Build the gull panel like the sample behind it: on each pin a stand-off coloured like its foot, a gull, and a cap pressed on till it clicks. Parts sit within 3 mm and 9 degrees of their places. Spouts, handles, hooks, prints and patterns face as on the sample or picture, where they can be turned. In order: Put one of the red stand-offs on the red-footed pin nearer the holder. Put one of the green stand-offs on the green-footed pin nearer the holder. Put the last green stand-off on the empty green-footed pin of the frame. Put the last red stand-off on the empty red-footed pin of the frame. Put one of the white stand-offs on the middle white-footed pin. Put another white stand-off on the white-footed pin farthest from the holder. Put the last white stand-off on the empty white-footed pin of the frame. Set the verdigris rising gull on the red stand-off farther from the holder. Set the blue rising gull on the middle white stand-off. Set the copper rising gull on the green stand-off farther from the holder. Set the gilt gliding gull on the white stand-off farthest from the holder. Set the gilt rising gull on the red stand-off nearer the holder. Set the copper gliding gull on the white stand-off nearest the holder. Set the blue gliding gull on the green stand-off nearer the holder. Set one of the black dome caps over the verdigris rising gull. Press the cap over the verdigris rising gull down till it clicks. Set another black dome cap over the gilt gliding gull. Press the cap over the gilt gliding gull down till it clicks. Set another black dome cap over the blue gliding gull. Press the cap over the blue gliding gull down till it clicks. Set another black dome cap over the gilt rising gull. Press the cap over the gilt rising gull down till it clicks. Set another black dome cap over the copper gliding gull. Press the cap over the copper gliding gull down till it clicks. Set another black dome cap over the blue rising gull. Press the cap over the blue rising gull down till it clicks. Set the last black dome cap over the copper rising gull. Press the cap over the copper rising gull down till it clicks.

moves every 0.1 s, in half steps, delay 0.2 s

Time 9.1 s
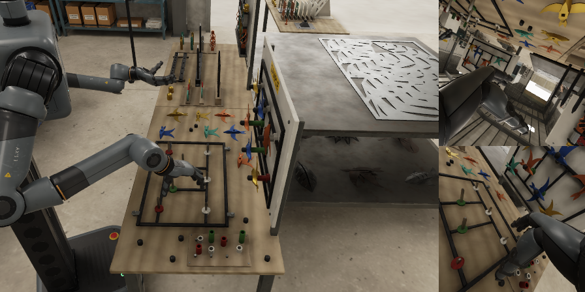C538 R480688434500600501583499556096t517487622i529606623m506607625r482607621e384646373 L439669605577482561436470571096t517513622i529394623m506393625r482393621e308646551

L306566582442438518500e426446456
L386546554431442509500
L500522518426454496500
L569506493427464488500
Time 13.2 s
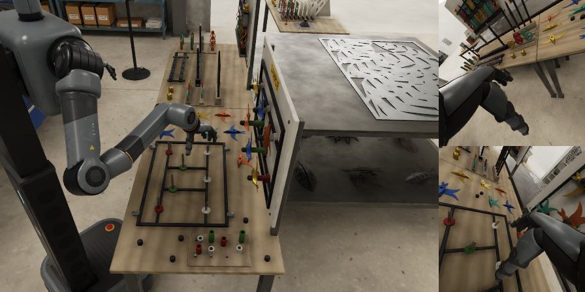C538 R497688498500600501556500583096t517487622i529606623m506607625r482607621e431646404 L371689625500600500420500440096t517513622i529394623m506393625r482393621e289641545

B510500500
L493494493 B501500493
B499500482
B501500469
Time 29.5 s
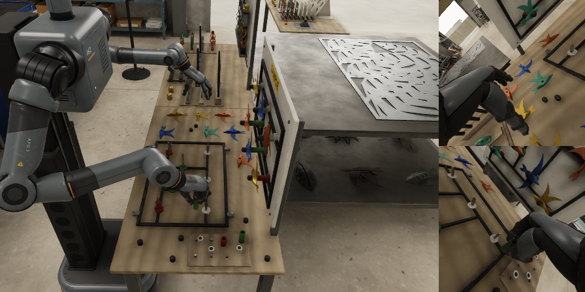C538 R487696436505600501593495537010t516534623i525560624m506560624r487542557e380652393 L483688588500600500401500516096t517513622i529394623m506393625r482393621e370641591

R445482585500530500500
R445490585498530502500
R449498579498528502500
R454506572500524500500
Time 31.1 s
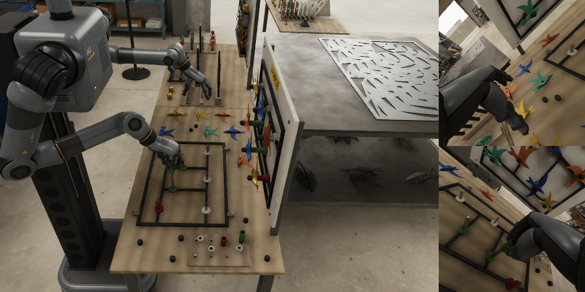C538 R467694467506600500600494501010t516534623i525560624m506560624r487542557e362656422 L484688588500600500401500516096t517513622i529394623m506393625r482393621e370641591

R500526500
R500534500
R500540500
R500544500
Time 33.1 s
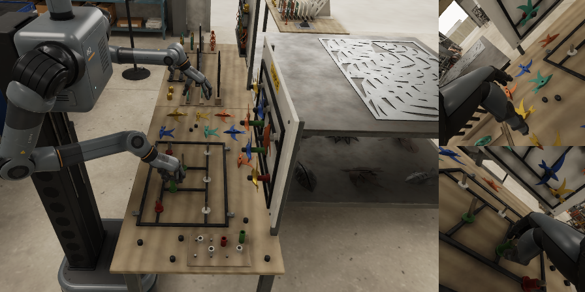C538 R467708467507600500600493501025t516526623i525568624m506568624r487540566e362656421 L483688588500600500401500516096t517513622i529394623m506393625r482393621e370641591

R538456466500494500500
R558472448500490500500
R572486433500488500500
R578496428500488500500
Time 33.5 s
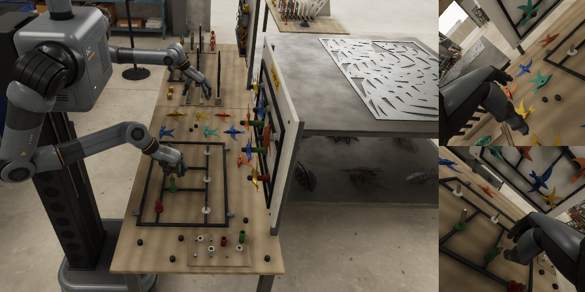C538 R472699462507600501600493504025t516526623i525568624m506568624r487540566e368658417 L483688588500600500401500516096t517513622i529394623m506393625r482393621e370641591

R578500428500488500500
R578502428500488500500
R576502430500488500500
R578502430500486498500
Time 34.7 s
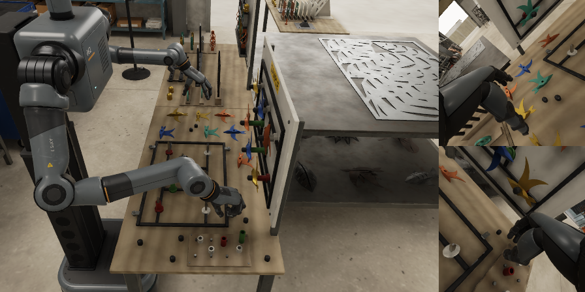C538 R523703416506600502595494532025t516526623i525568624m506568624r487540566e412650388 L483688588500600500401500516096t517513622i529394623m506393625r482393621e370641591

R527512477500496498500
R509506489
hold
hold
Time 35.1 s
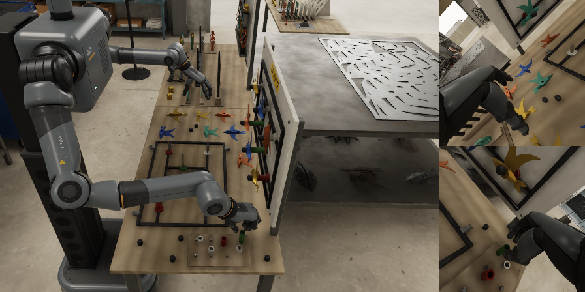C538 R531706408506600502593494536025t516526623i525568624m506568624r487540566e419647388 L484688588500600500401500516096t517513622i529394623m506393625r482393621e370641591

hold
hold
R502510502500502502500
R502522502
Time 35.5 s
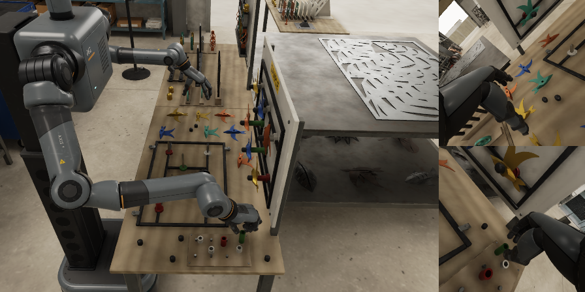C538 R531707408506600502593493536025t516526623i525568624m506568624r487540566e418647388 L484688588500600500401500516096t517513622i529394623m506393625r482393621e370641591

R500530502
R500530502
R500524502
R500514500t500502500i500498500m500498500
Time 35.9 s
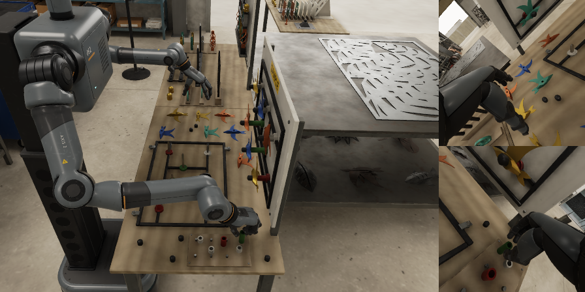C538 R531712408505600502593494535025t516526623i525568624m506568624r487540566e420649390 L484688588500600500401500516096t517513622i529394623m506393625r482393621e370641591

R498508500t500505500i500496500m500496500
R498504500
Rt500504500i500496500m500496500
Rt500504500i500496500m500496500
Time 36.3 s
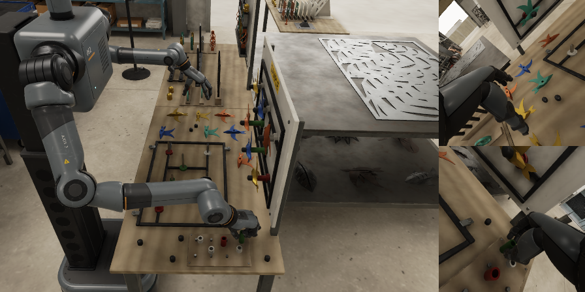C538 R531714408505600502593494535017t516530623i525564624m506564624r487540566e420649390 L483688588500600500401500516096t517513622i529394623m506393625r482393621e370641591

Ri500496500
Rt500504500i500496500m500496500
Rt500499500i500501500m500496500
Rt501501500i500499500m500501500
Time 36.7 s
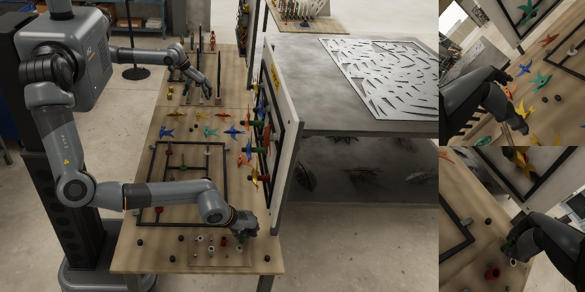C538 R531714408505600502593494535012t516532624i525561625m506560624r487540566e420649390 L483688588500600500401500516096t517513622i529394623m506393625r482393621e370641591

Rt501506498i500498499m500500499r500500499
Rt501509498i500496499m500499499r500500497
Rt500507498i500497499
Ri500496499m500497499r500500497
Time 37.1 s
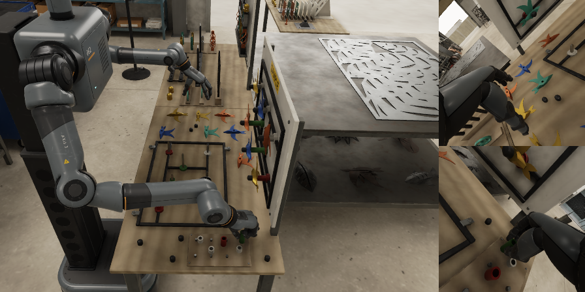C538 R531714408505600502593494535011t517533623i525561625m506561624r487540565e420649390 L483688588500600500401500516096t517513622i529394623m506393625r482393621e370641591

R500496500r500500497
R500486500t501506498m500496499
R500474502t501507498i500496499r500500497
R491466513r500500497
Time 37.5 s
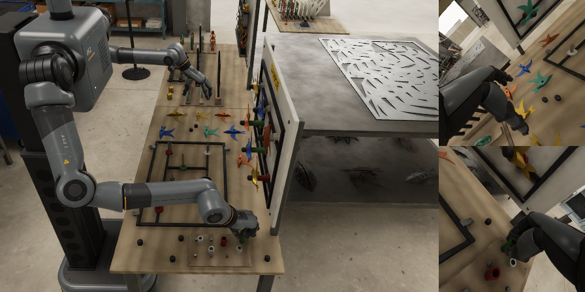C538 R531713408505600502593494535010t516534623i525561625m506560624r487540562e420649390 L484688588500600500401500516096t517513622i529394623m506393625r482393621e370641591

R479464530
R464466554r500501498
R452470575
R447472585498500502500i500495499r500501499
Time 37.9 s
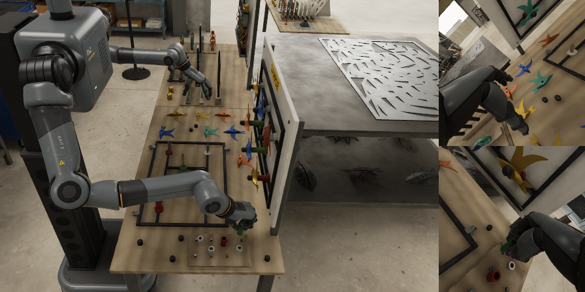C538 R526705417506600502593494535010t517534623i525561625m506560624r487541558e415650389 L484688588500600500401500516096t517513622i529394623m506393625r482393621e370641591

R444474587t501509498m500496498r500501499
R447474585r500501499
R446476587i500495498r500501499
R446478587t501509497r500501499
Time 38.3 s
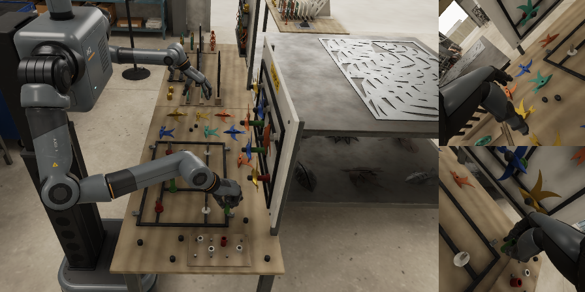C538 R515700433505600501593495535010t517534623i525561625m506560624r487542557e406654393 L483688588500600500401500516096t517513622i529394623m506393625r482393621e370641591

R444478587
R444478587
R446478587
R446480587
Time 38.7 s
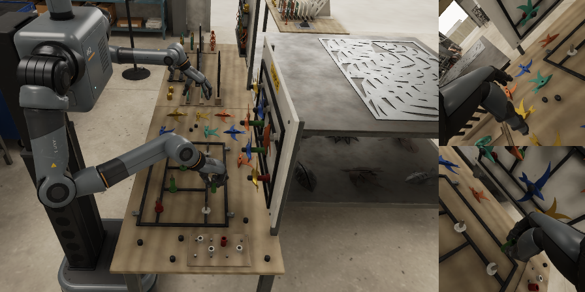C538 R503695452505600501593495535010t517534623i525561624m506560624r486543556e400659400 L483688588500600500401500516096t517513622i529394623m506393625r482393621e370641591

R444480587
R444486587
R444490589
R444496589
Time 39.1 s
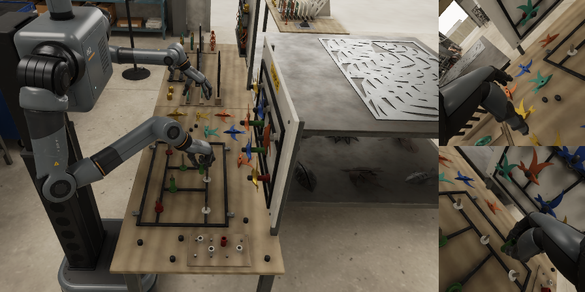C538 R491691471505600501593495535010t517534623i525560624m506560624r486543556e396662409 L483688588500600500401500516096t517513622i529394623m506393625r482393621e370641591

R444504587
R449508583
R454508575
R466508555e500504520
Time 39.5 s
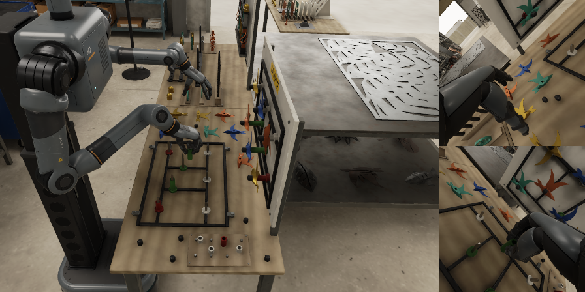C538 R478692492505600501593495536010t517534623i525560624m506560624r486543556e392664419 L483688588500600500401500516096t517513622i529394623m506393625r482393621e370641591

R478506532e510502503
R493502513e508500497
Re504500498
hold
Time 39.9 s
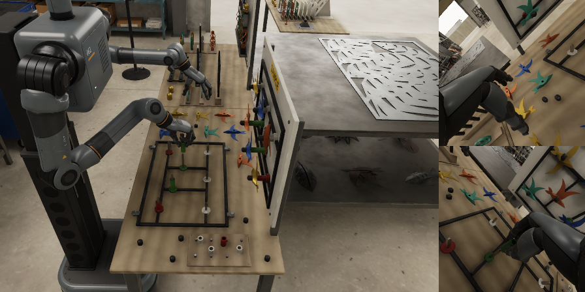C538 R475693498505600501593495536010t517534623i525560624m506560624r486543556e393665422 L484688588500600500401500516096t517513622i529394623m506393625r482393621e370641591

hold
hold
R496508498502500500500
R494516497504502500500
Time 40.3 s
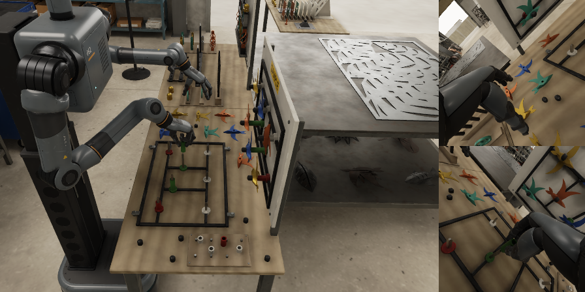C538 R475693498505600501593495536010t517534623i525560624m506560624r486543556e393665422 L483688588500600500401500516096t517513622i529394623m506393625r482393621e370641591

R496520498
R498520500502500498500
R500524500
R500530500
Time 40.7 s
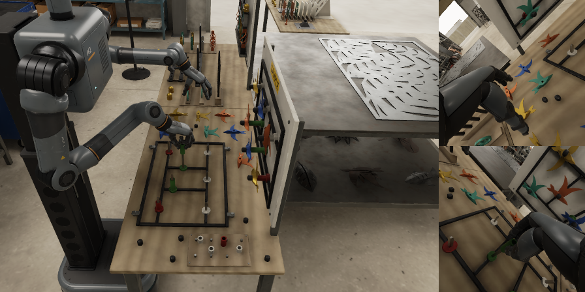C538 R474697498506600503593494535010t517534623i525560624m506560624r486543556e391664420 L483688588500600500401500516096t517513622i529394623m506393625r482393621e370641591

R500540500
R500546500
R500548500
R500546500t500507498i500496499m500497499
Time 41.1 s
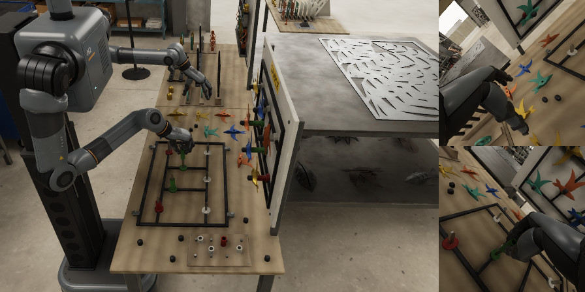C538 R474705498506600504593493535010t517534623i525560624m506560624r486543556e390664420 L483688588500600500401500516096t517513622i529394623m506393625r482393621e370641591

R498540500t500502500i500499500m500499500
R498530500t500499500i500501500m500501500
R500516500t500499500i500501500m500501500
R500506500t500498500i500502500m500502500
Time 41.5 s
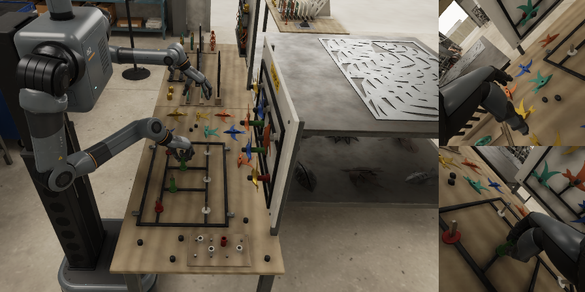C538 R474714498506600503593493535012t516533624i525561625m506560624r486543556e389664420 L483688588500600500401500516096t517513622i529394623m506393625r482393621e370641591

Rt500498500i500503500m500503500
Rt500494500i501506500m500506500r500499502
Rr500499505
Rm500504500r500497507
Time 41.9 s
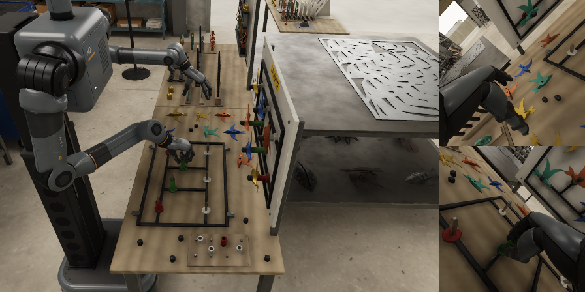C538 R474714498506600504593493535018t516530623i525565625m506564624r486543557e389664420 L483688588500600500401500516096t517513622i529394623m506393625r482393621e370641591

R500496498t501498500r500498507
R500484498r500499505e507500495
R500468500r500500503
R502450500
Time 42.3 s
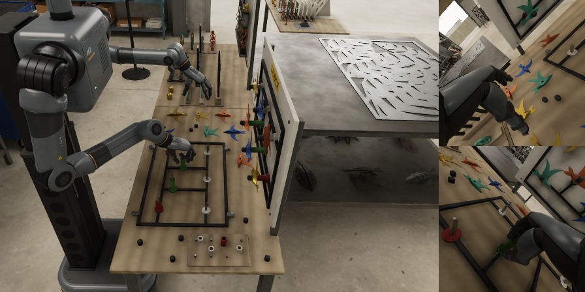C538 R474713498506600504593493535026t517526623i525568625m506568624r487540565e390664419 L483688588500600500401500516096t517513622i529394623m506393625r482393621e370641591

R502440496498502500500r500500501
R513450471498508500500
R524466444500514500500
R537480419500520502500
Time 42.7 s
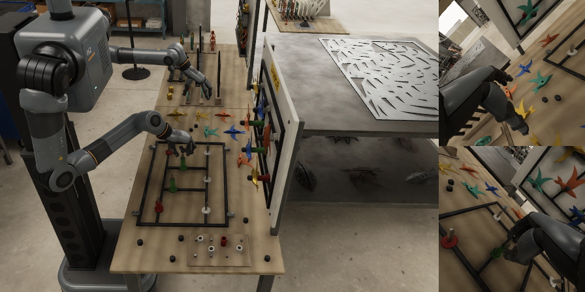C538 R476701494506600503595493531026t517526623i525568625m506568624r487540566e390664419 L483688588500600500401500516096t517513622i529394623m506393625r482393621e370641591

R542486404500526502500
R545490400500528500500e495492473
R545494400498526500500
R545498400498526500500
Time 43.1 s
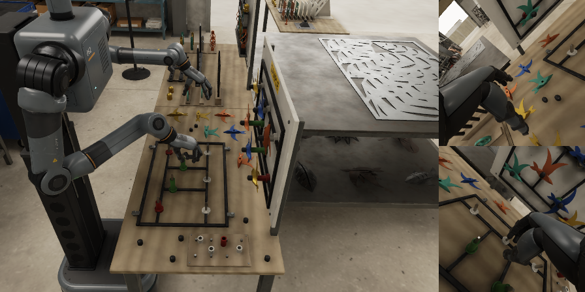C538 R485698474506600502599494513026t517526623i525568625m506568624r487540566e388663414 L483688588500600500401500516096t517513622i529394623m506393625r482393621e370641591

R543500400500528500500
R545500400500528500500
R545502402498526500500
R545502402498526500500
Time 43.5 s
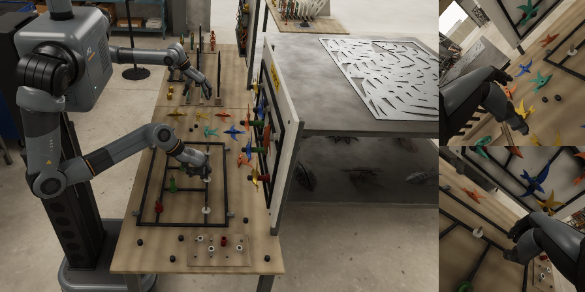C538 R493698455506600501600494496026t517526623i525568625m506568624r487540566e388662411 L483688588500600500401500516096t517513622i529394623m506393625r482393621e370641591

R545504402498528500500e522498484
R545508402500528500500
R545516402500526500500
R542528404500526500500
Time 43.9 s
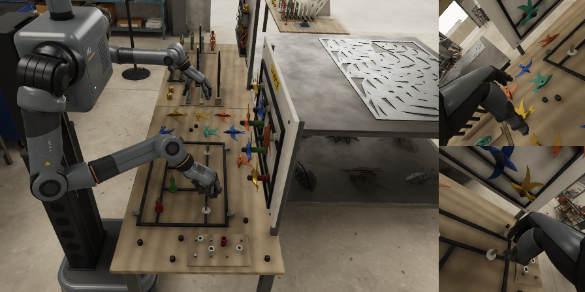C538 R503699433506600500597494476026t517526623i525568625m506568624r487540566e392661408 L483688588500600500401500516096t517513622i529394623m506393625r482393621e370641591

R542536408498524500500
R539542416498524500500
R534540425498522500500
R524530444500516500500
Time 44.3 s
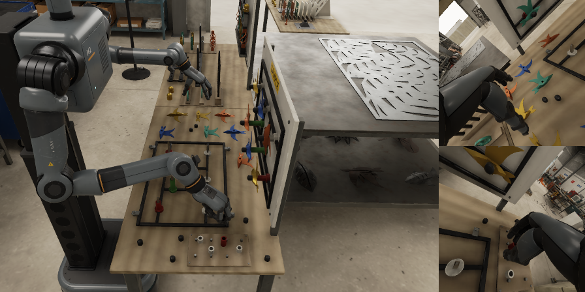C538 R513707411505600498590495457026t517526623i525568625m506568624r487540566e399661407 L483688588500600500401500516096t517513622i529394623m506393625r482393621e370641591

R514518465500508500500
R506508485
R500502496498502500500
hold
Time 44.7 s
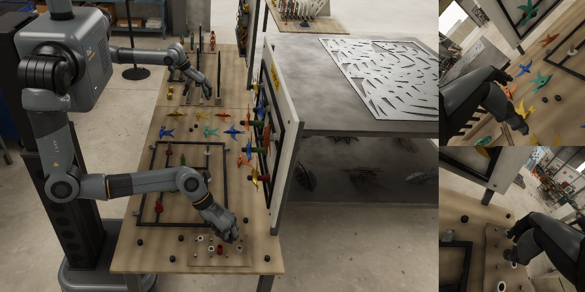C538 R516711405505600498587495452026t517526623i525568625m506568624r487540566e402661407 L484688588500600500401500516096t517513622i529394623m506393625r482393621e370641591

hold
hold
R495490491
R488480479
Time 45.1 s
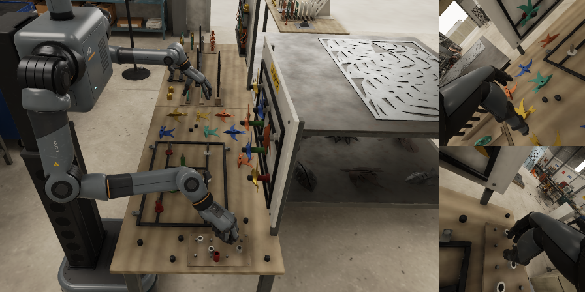C538 R516711405505600498587495451026t517526623i525568625m506568624r487540566e402661407 L483688588500600500401500516096t517513622i529394623m506393625r482393621e370641591

R478466461e477488469
R473456451
R476462459
R485476474
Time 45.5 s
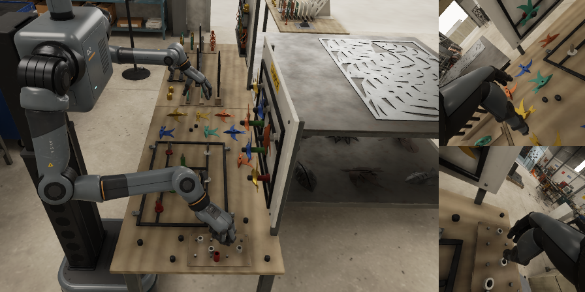C538 R511703396505600498587494451026t517526623i525568625m506568624r487540566e398659402 L483688588500600500401500516096t517513622i529394623m506393625r482393621e370641591

R493490487
hold
hold
hold
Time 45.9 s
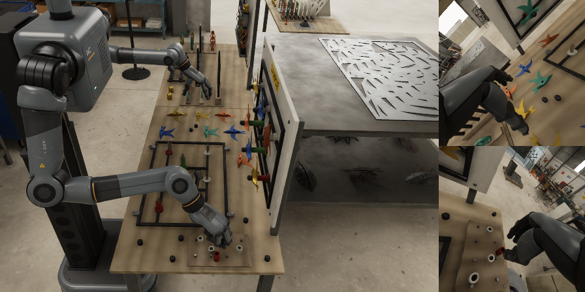C538 R510701394505600498587495451026t517526623i525568625m506568624r487540566e396658400 L484688588500600500401500516096t517513622i529394623m506393625r482393621e370641591

hold
R500504500500492500500
R500508498500482500500
R501514494500468498500
R501520492500456498500
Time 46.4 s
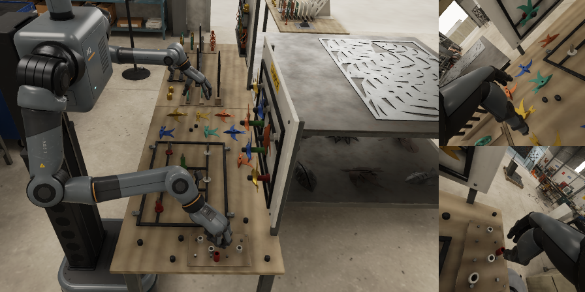C538 R510702394505600498589495455026t517526623i525568625m506568624r487540566e395658398 L483688588500600500401500516096t517513622i529394623m506393625r482393621e370641591

R501524490500450498500
R503524490500448498500
R503524492500448498500
R503522494500452498500
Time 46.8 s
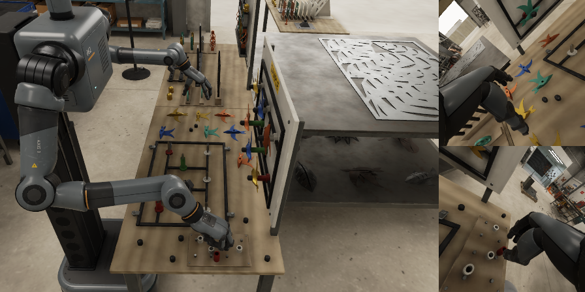C538 R510707392506600499599494490026t517526623i525568625m506568624r487540566e394651388 L483688588500600500401500516096t517513622i529394623m506393625r482393621e370641591

R503516494500464498500
R500510496500476500500
R500504498500488500500
hold
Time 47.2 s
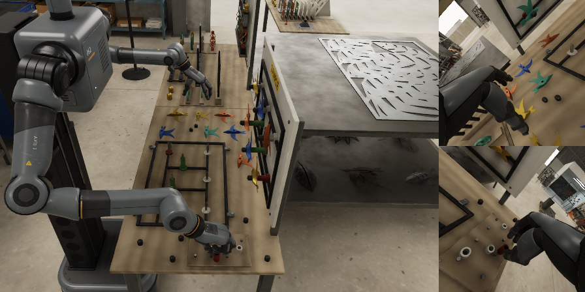C538 R511711391506600500598494516026t517526623i525568625m506568624r487540566e398642378 L484688588500600500401500516096t517513622i529394623m506393625r482393621e370641591

hold
hold
hold
R500508500
R500518500502502502500
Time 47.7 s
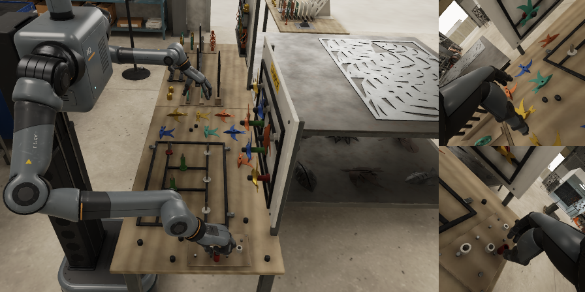C538 R511711391506600501598494520026t517526623i525568625m506568624r487540566e398642378 L483688588500600500401500516096t517513622i529394623m506393625r482393621e370641591

R500524500
R500524500
R500518500
R500510500t500502500i500497500m500498500
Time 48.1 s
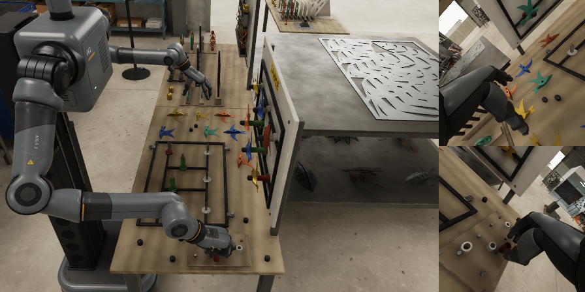C538 R511715391505600501598494519026t517526623i525568625m506568624r487540566e399643379 L484688588500600500401500516096t517513622i529394623m506393625r482393621e370641591

R500506500t500505500i500495500m500496500
Rm500496500
R500502500t500504500i500495500m500495500
Rt500504500i500495500m500495500
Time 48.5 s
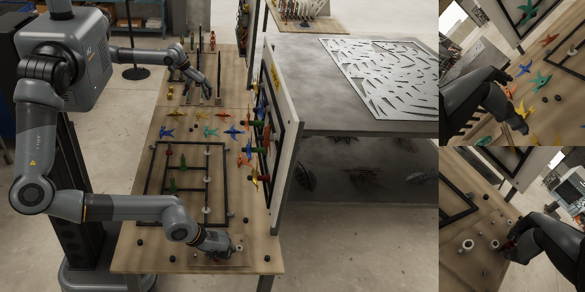C538 R511717391505600501598494519020t517529623i525565625m506565624r487540566e399644380 L483688588500600500401500516096t517513622i529394623m506393625r482393621e370641591

Rt500504500i500495500m500495500
Rt500499500i500499500m500495500
Rt500501500i500498500m500499500
Rt500505499i500497499m500499499
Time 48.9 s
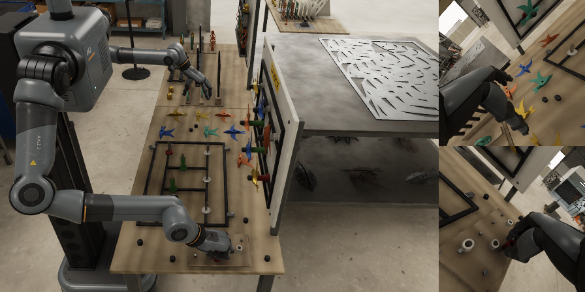C538 R511717391506600501598494519013t517531624i525561625m506560625r487540566e399644380 L483688588500600500401500516096t517513622i529394623m506393625r482393621e370641591

Rt501511497i500495498m500499498r500500497
Rt501511497i500495498m500497498
Ri500494498m500496498r500500497
Rr500500497
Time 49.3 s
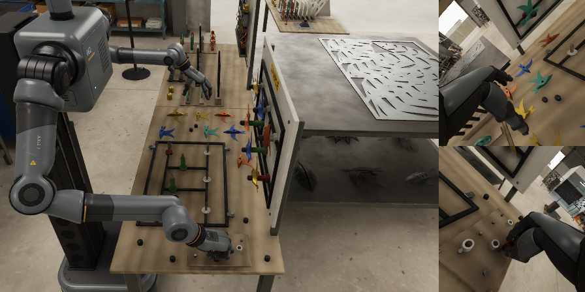C538 R511717391505600501598494519011t517532623i525561625m506560624r487540564e399644380 L483688588500600500401500516096t517513622i529394623m506393625r482393621e370641591

R500496500r500500497
R500484500t501510497r500500497
R498470504r500500497
R489462527500498500500i499493498m500495499
